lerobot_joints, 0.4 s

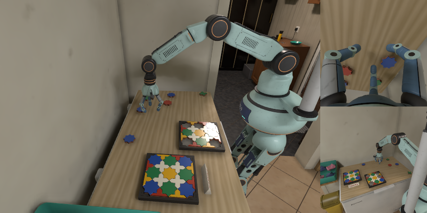R joints -6 56 64 -1 56 23, 638 72 62, 0 0 -100, 96 -28 0, 69, tips 0 -42 146, 37 21 146, -37 21 147. Torso joints 320. Base. Camera 517 914 591, 7 -85 -52, -100 -8 -1
{"j1.pos": -6.3, "j2.pos": 55.6, "j3.pos": 64.3, "j4.pos": -0.5, "j5.pos": 56.3, "j6.pos": 22.6, "grip.pos": 48, "thumb_x.pos": 0.0, "thumb_y.pos": -42.3, "thumb_z.pos": 146.4, "index_x.pos": 36.7, "index_y.pos": 20.7, "index_z.pos": 146.4, "middle_x.pos": -37.2, "middle_y.pos": 21.2, "middle_z.pos": 146.5, "t1.pos": 320.1, "forward.pos": 0.0, "left.pos": 0.0, "turn_left.pos": 0.0}

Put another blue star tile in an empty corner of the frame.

{"j1.pos": -2.6, "j2.pos": 69.1, "j3.pos": 37.8, "j4.pos": -0.4, "j5.pos": 68.6, "j6.pos": 22.4, "grip.pos": 49, "thumb_x.pos": 0.0, "thumb_y.pos": -42.5, "thumb_z.pos": 146.4, "index_x.pos": 37.0, "index_y.pos": 20.8, "index_z.pos": 146.4, "middle_x.pos": -37.6, "middle_y.pos": 21.5, "middle_z.pos": 146.5, "t1.pos": 320.1, "forward.pos": 0.0, "left.pos": 0.1, "turn_left.pos": 0.0}
